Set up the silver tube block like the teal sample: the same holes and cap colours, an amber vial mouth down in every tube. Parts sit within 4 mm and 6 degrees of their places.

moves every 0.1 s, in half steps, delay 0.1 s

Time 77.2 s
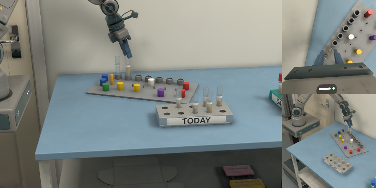C522 R487634683532594513538500407032e398529652

R500508500500498500500
R502524499500492500500
R502534501500488500500
R502534499500488500500
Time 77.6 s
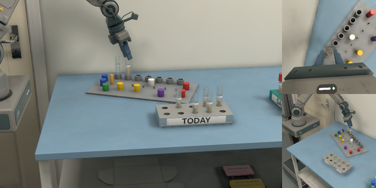C522 R487637683531594514541500409032e399530652

R500522500500490500500
R498510501
R500502500
R500500500
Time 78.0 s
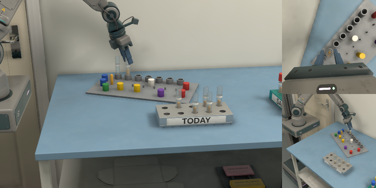C522 R487641683530594516546500411032e403531651

hold
R500500500500500500485
hold
hold
hold
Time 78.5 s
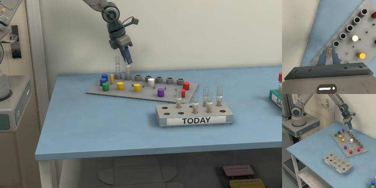C522 R487641683530594515546500411019e403531651

R500494500
R500466500500500500497
R502440493
R512442461502502499500
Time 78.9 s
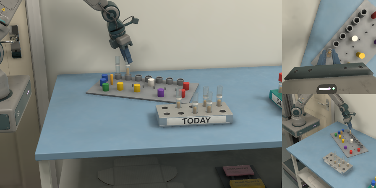C522 R487639683530594515546500411019e402531651

R524464423500506500500
R534482397500508500500
R536486392500508500500
R536490390500508500500e519490457
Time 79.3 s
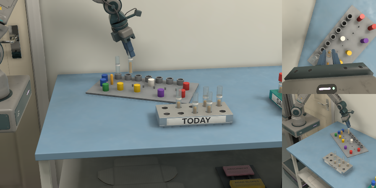C522 R491630670531594515543500410019e401526643

R537492388500510500500e520494461
R537494388500510500500e522496461
R537494388500510500500e526498460
R537494388500510500500
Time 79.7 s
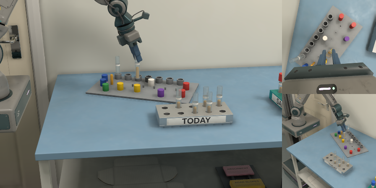C522 R498629648532594513537500407019e405524634

R538496390500510500500
R538496390500510500500
R537498388499510498500
R537498388499510498500
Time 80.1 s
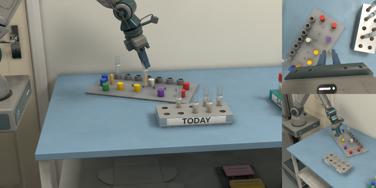C522 R506628625532594511531500405019e411525626

R535498388500510500500
R537500388500510500500
R538502390500510500500e540524464
R538504390500510500500e542528463
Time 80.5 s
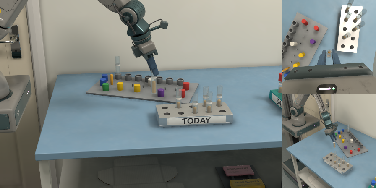C522 R512628603533594509524500403019e418527617

R535506395498508501500
R530512407498506499500
R524516429499504498500
R514516461
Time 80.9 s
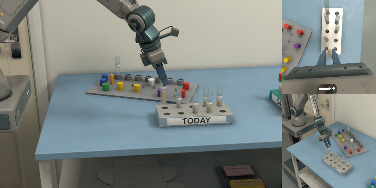C522 R519629582533594506519500402019e426533609

R506512486500502500500
hold
R499504502
hold
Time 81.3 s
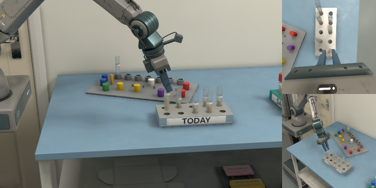C522 R521632577534594506518500402019e429536606

hold
hold
R499504498
R499510496
R499518498
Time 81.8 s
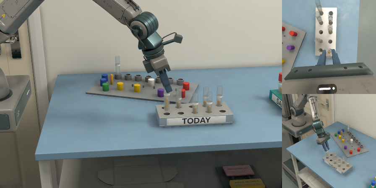C522 R521632577534594506518500402019e429536606

R500524500
R500530500
R500534500
R500530500
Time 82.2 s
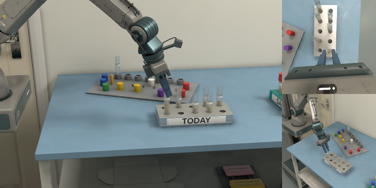C522 R521637576534594506517500402019e431537606

R500522500
hold
R499504498
hold
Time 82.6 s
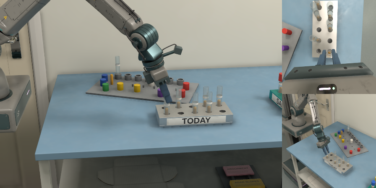C522 R521642576534594506517500402019e432539605

hold
R500502500500500500513
hold
hold
hold
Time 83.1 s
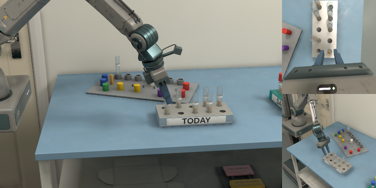C522 R521642576534594506517500402032e432539605

R500486500
R500464500
R490450517500498500500
R472454549
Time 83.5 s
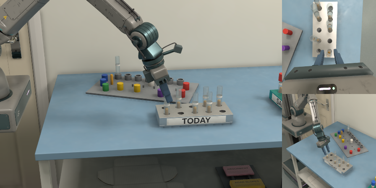C522 R521639576534594506517500402032e431538605

R456472579500496500500e452460544
R447486594500494500500e449460549
R443498599500494500500
R443504601500494500500
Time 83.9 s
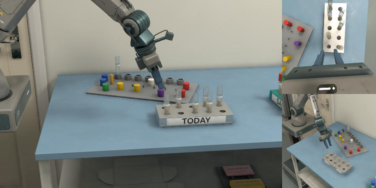C522 R514632589534594507520500402032e423530612

R441508602501494502500
R443510601501494502500
R443510599501494502500
R443512599500492500500
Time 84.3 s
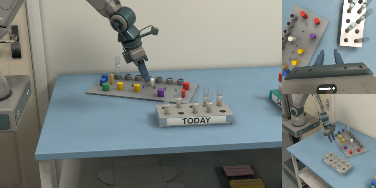C522 R502633610533594508524500403032e413524620

R443514601500492500500
R443516601500494500500
R443516599500494500500e464494543
R443518599501494502500e465498545
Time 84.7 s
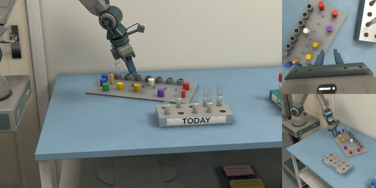C522 R491636630533594510528500404032e405521627

R443518599501494502500e469500544
R444520599500494500500e471502543
R445522594500494500500e471504545
R447526592500494500500
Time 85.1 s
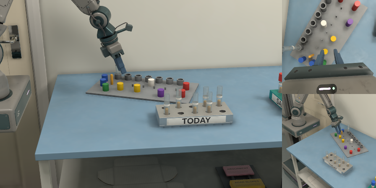C522 R480640650533594511532500405032e399521636

R456526579
R467526559500496500500
R479522535
R490516515
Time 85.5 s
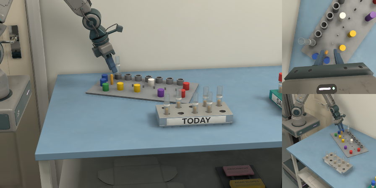C522 R471645666533594512535499406032e394523644

hold
R502502499
hold
hold
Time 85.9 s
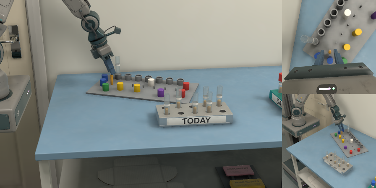C522 R470647668532594512536500407032e395524646

hold
R499508498
R501518498
R503530497
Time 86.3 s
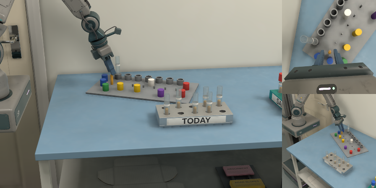C522 R470648668532594512536500407032e395524646

R501532498
R500522500
hold
R500500500
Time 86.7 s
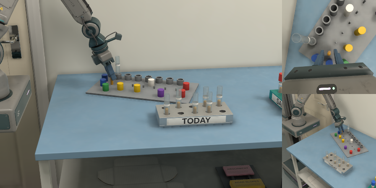C522 R470653668532594512536500407032e400527646

hold
hold
R500500500500500500477
hold
hold
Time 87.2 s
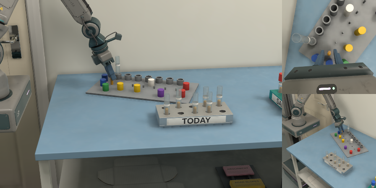C522 R470653668532594512536500407014e400527646

hold
R499488498
R499466498
R501442502
R503424510
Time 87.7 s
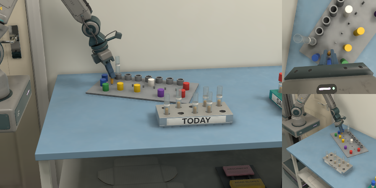C522 R470651668532594512536500407011e398526646

R506416521
R512414534
R515420548e463496515
R521432559
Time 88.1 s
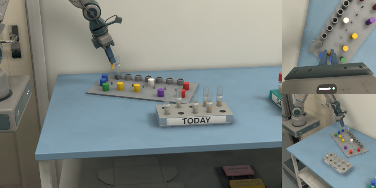C522 R472634672532594512536500407011e388521644

R520452563
R518480557
R513500540501500502500
R505508519
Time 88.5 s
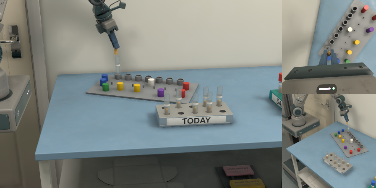C522 R476624684532594512536500407011e385523650

R503506503
R499506498
hold
hold
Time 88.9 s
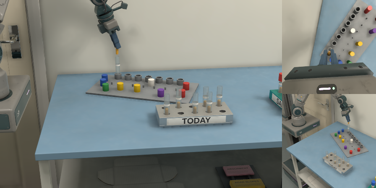C522 R476625686532594512536500407011e386524651

hold
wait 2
R500502500
R499506498
R499514498
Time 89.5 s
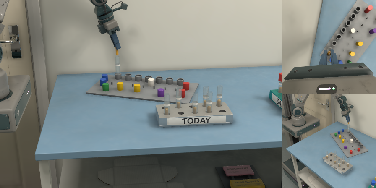C522 R476626686532594512536500407011e386524652

R500520500
R500526500
R500528500
R500524500
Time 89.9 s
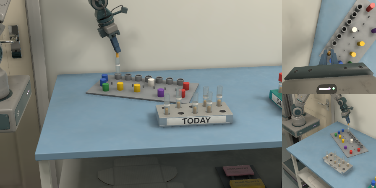C522 R476630686532594512536500407011e388526653

R500518500
R500510500
hold
hold
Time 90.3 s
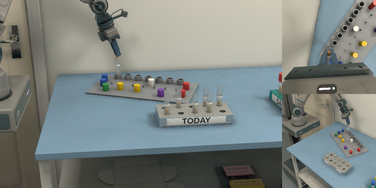C522 R476634686532594512536500407011e389527654

hold
R500500500500500500521
hold
hold
hold
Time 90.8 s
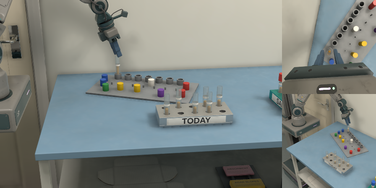C522 R476634686532594512536500407032e389527654

R500508500500494500500
R499522502500478500500
R501532502499466498500
R501532502501462498500
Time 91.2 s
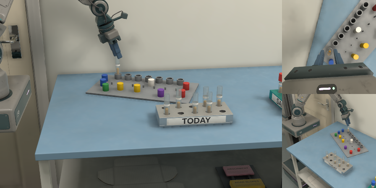C522 R476637687530594515545500410032e391527653

R500522500502470499500
R500510500
R500502500500496500500
hold
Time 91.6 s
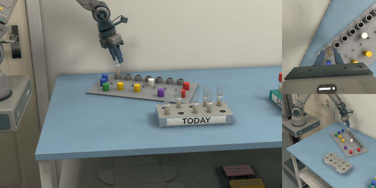C522 R476640686528594520559500419032e398527648

hold
hold
hold
R500500500500500500485
hold
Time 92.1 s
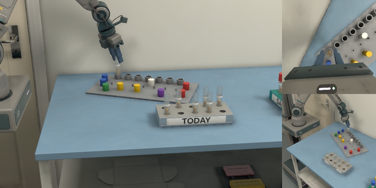C522 R476641687528594520559500419032e398527648

hold
hold
R499484498500500500497
R499452498
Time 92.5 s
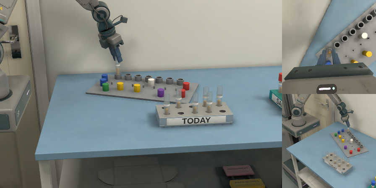C522 R476640687528594520559500419019e398527648

R507438481500502500500
R523450448500504500500
R539474416500506500500e511486464
R547486402500506500500e521490463
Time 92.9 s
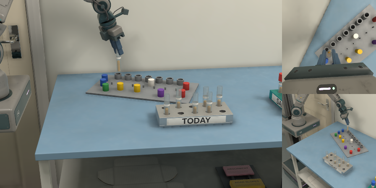C522 R479631680528594519557500418019e395523644

R547490400500508500500e525494462
R548492397500508500500e527496461
R548494397500510500500
R548496397500510500500
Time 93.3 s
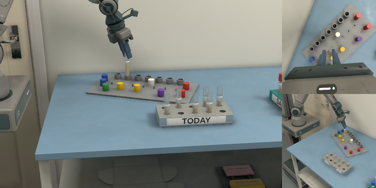C522 R488629659529594518553500415019e399522636

R548496397500510500500
R548496397500510500500
R548496397500510500500
R549498399500510500500
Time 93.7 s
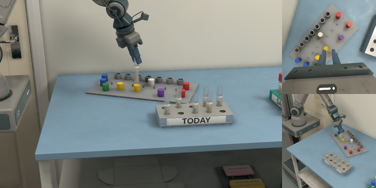C522 R498628639530594516547500412019e405522629

R548498397500510500500
R548500397499510498500e538518473
R548500397499510498500
R547502400500510500500
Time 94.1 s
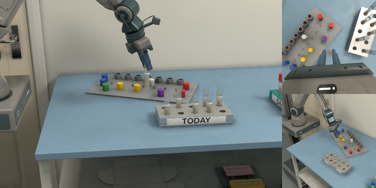C522 R507628618531594514541500409019e413525623

R548502397500508500500
R546506398500508500500
R543510407499506498500
R535516426499506498500
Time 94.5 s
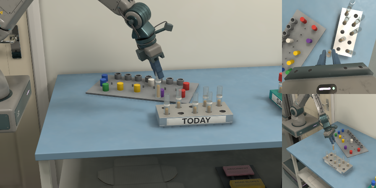C522 R516629597532594512535500406019e422530615

R523518450
R512514476
R503508495
R501504502
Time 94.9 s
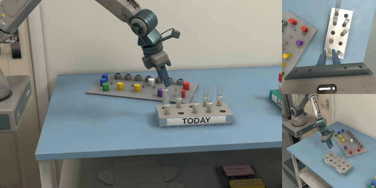C522 R520632588532594512534500406019e427534610

R499504502
R500502500
hold
hold
R498502501
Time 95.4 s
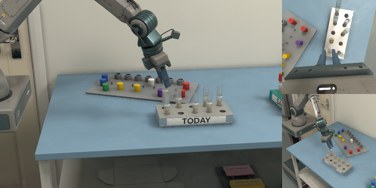C522 R520632589533594512534500406019e428535610

R498506501
R500512500
R500520500
R500530500
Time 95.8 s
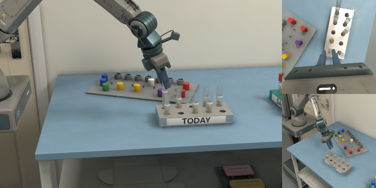C522 R520634589533594512534500406019e428535610

R500534500e514514504
R500530500
R500522500
R500510500
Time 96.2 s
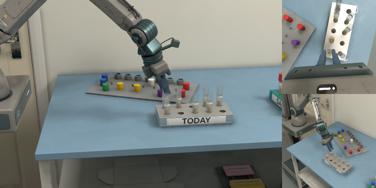C522 R520640589533594511534500406019e430537610

hold
hold
R500502500501500502517
hold
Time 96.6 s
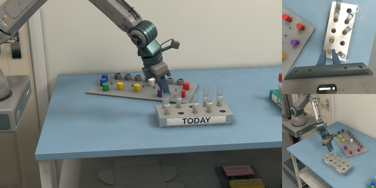C522 R520641589533594511534500406022e431538610

hold
hold
R500496500
R500478500
R499458504
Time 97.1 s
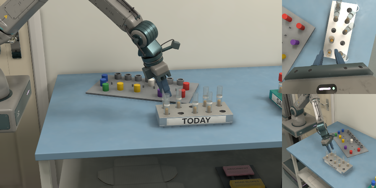C522 R520641589532594512534500406036e431538610

R495444528501504496500
R491448558500506494500
R489466588502508491500
R487488603502508491500
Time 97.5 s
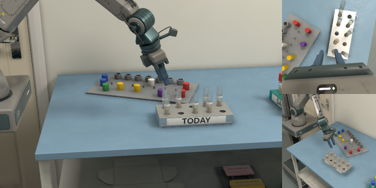C522 R519630596535593511531500405036e426533613

R487508610504508491500
R487516610503508489500e473492553
R487522610503510489500
R486526608503510489500
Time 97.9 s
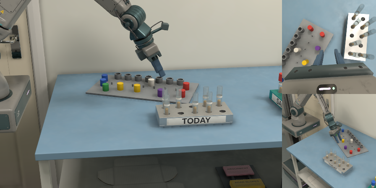C522 R517632618543590510525499403036e419530623

R486528606503510489500
R485532604503510489500
R488536605503510489500
R488538605503510489500
